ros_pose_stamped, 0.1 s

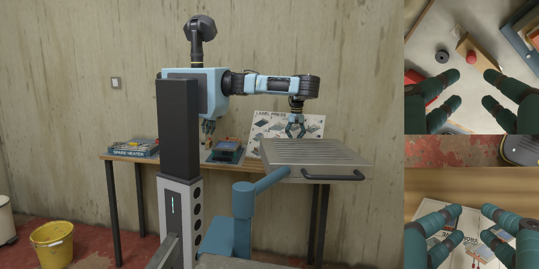R 406 -380 1030, 0 0 -100, -35 94 0, 21, tips 19 -18 131, 19 18 131, -19 18 131, -19 -18 131. L 474 242 967, -19 9 -98, -42 -91 0, 26, tips 19 21 131, 19 -21 131, -19 -20 131, -19 21 131. Base. Camera -1067 -850 1426, 78 58 -25, 59 -81 -2
right_pose: {position: {x: 0.4057, y: -0.3801, z: 1.0303}, orientation: {x: -0.178, y: 0.984, z: 0.002, w: 0.000}}
right_gripper: {position: 0.0205}
right_thumb: {thumb_x: 0.0185, thumb_y: -0.0183, thumb_z: 0.1308}
right_index: {index_x: 0.0186, index_y: 0.0184, index_z: 0.1308}
right_middle: {middle_x: -0.0186, middle_y: 0.0183, middle_z: 0.1312}
right_ring: {ring_x: -0.0186, ring_y: -0.0178, ring_z: 0.1307}
left_pose: {position: {x: 0.4739, y: 0.2420, z: 0.9666}, orientation: {x: -0.971, y: 0.213, z: 0.104, w: 0.024}}
left_gripper: {position: 0.0262}
left_thumb: {thumb_x: 0.0186, thumb_y: 0.0211, thumb_z: 0.1312}
left_index: {index_x: 0.0186, index_y: -0.0213, index_z: 0.1308}
left_middle: {middle_x: -0.0186, middle_y: -0.0205, middle_z: 0.1311}
left_ring: {ring_x: -0.0186, ring_y: 0.0206, ring_z: 0.1310}
base: {forward: 0.0000, left: 0.0000, turn_left: 0.000}

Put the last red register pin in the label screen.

right_pose: {position: {x: 0.4059, y: -0.3800, z: 1.0303}, orientation: {x: -0.178, y: 0.984, z: 0.002, w: 0.000}}
right_gripper: {position: 0.0201}
right_thumb: {thumb_x: 0.0182, thumb_y: -0.0178, thumb_z: 0.1309}
right_index: {index_x: 0.0186, index_y: 0.0185, index_z: 0.1307}
right_ring: {ring_x: -0.0186, ring_y: -0.0172, ring_z: 0.1309}
left_pose: {position: {x: 0.4740, y: 0.2423, z: 0.9437}, orientation: {x: -0.971, y: 0.213, z: 0.104, w: 0.024}}
left_gripper: {position: 0.0282}
left_thumb: {thumb_x: 0.0186, thumb_y: 0.0222, thumb_z: 0.1311}
left_index: {index_x: 0.0186, index_y: -0.0225, index_z: 0.1308}
left_middle: {middle_x: -0.0186, middle_y: -0.0218, middle_z: 0.1310}
left_ring: {ring_x: -0.0186, ring_y: 0.0224, ring_z: 0.1310}
base: {forward: 0.0000, left: 0.0002, turn_left: 0.000}
